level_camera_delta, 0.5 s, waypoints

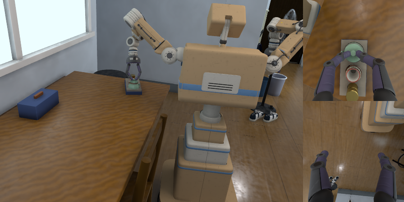R 819 506 1676, -1 100 -10, -100 0 10, 126, tips 0 -74 146, 0 74 147. L -73 605 1605, 9 90 -42, -98 1 -20, 10, tips 0 13 146, 0 -14 146. Base. Camera 698, 3 43 90, 100 -7 0

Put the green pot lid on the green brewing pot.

R500500500500500500500i500500500 L500500500500500500513t500506500i500495500
